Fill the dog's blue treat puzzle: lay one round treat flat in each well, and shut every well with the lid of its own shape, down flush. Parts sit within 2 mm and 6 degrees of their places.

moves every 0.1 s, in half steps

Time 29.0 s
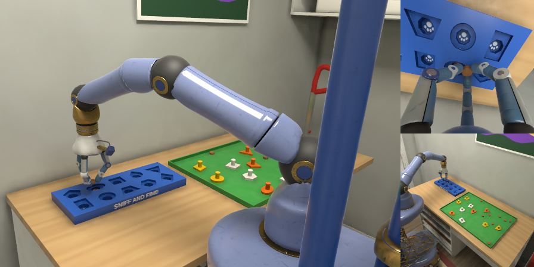C519 R421621487501600500411501454018t500483646i515508645m485509646e485537442

R439516477t500502500i495498498m503497499
R457522484
R480522492
R494520497500500503500
hold
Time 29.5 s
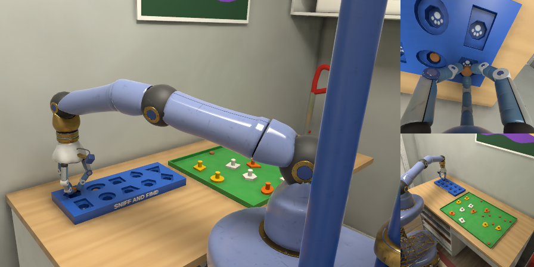C519 R411626483501600500411501454018t500482646i514508645m485508646e481551443

R503504500500500503500
hold
hold
hold
hold
R506500500
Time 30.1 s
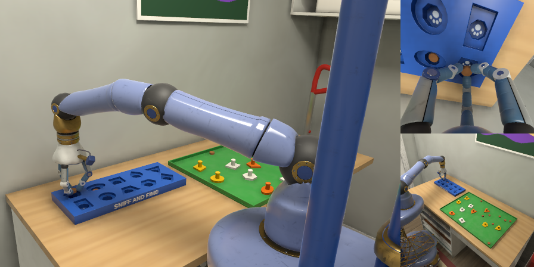C519 R411626483500600500411500454018t500482646i514508645m485508646e481550443

R506498500i497498498m505498497
hold
hold
hold
R500504500m503498499
